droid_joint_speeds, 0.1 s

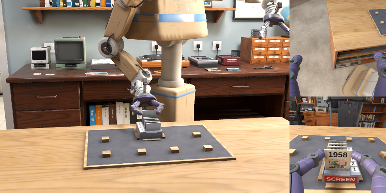R joints -38 0 -18 86 66 22 121, 195 -422 914, 73 -68 -12, -68 -73 -1, 46, tips 0 -31 146, 0 31 146. L joints 86 63 -86 121 -44 -2 -172, 429 188 1152, 40 -61 -68, -78 -62 10, 126, tips 0 75 146, 0 -74 147. Torso joints 651. Base. Camera 878 -1303 1256, -60 76 -25, 78 62 0

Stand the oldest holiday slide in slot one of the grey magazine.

[0.05, -0.04, 0.05, -0.15, -0.01, 0.06, 0.08, 0.76, 0.000, 0.000, 0.000, 0.000, 0.000, 0.000, 0.00, 0.00, 0.00, 0.00, 0.00, 0.00, 0.00, 0.00, 0.000, 0.000, 0.000, 0.000, 0.000, 0.000, 0.000, 0.000, 0.000, 0.00]
